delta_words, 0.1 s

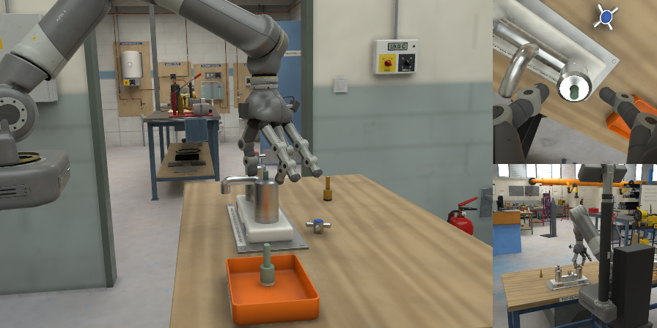R 38 194 934, 0 100 0, 60 0 -80, 71, tips 0 -49 176, 30 124 157, 0 46 178, -30 124 157. Camera 349, 0 19 98, 100 3 0

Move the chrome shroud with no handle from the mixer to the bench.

R down 26 close 1t500500500i500500500m500500500r500500500
